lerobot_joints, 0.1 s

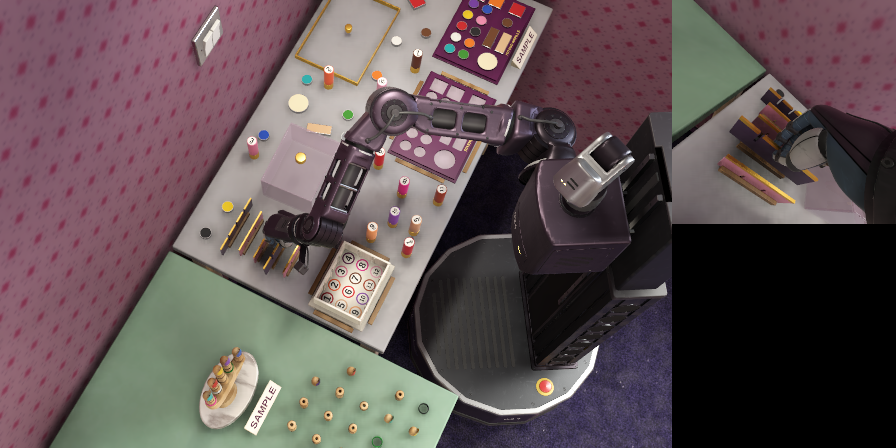R joints 102 13 -124 82 -112 69 -71, 604 -53 56, 1 0 -100, 86 -50 1, 0, tips 13 34 104, 20 45 105, 5 45 105, -8 33 53, -18 33 48. Torso joints 546. Base. Camera 540 567 1801, -3 -35 -94, -100 5 2
{"j1.pos": 102.5, "j2.pos": 12.7, "j3.pos": -123.6, "j4.pos": 81.8, "j5.pos": -112.3, "j6.pos": 68.9, "j7.pos": -71.4, "grip.pos": 0, "thumb_x.pos": 12.5, "thumb_y.pos": 33.9, "thumb_z.pos": 103.9, "index_x.pos": 20.3, "index_y.pos": 44.7, "index_z.pos": 105.3, "middle_x.pos": 4.8, "middle_y.pos": 44.6, "middle_z.pos": 105.0, "ring_x.pos": -8.3, "ring_y.pos": 33.4, "ring_z.pos": 53.0, "little_x.pos": -17.6, "little_y.pos": 33.1, "little_z.pos": 47.9, "t1.pos": 546.1, "forward.pos": 0.0, "left.pos": 0.0, "turn_left.pos": 0.0}

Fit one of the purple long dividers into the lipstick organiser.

{"j1.pos": 107.4, "j2.pos": 13.7, "j3.pos": -121.7, "j4.pos": 83.7, "j5.pos": -108.3, "j6.pos": 71.5, "j7.pos": -74.2, "grip.pos": 0, "thumb_x.pos": 14.2, "thumb_y.pos": 46.6, "thumb_z.pos": 98.6, "index_x.pos": 18.4, "index_y.pos": 37.3, "index_z.pos": 102.5, "middle_x.pos": 4.4, "middle_y.pos": 37.5, "middle_z.pos": 101.6, "ring_x.pos": -8.3, "ring_y.pos": 33.5, "ring_z.pos": 51.8, "little_x.pos": -17.7, "little_y.pos": 33.1, "little_z.pos": 46.1, "t1.pos": 546.7, "forward.pos": 0.1, "left.pos": 0.0, "turn_left.pos": 0.0}
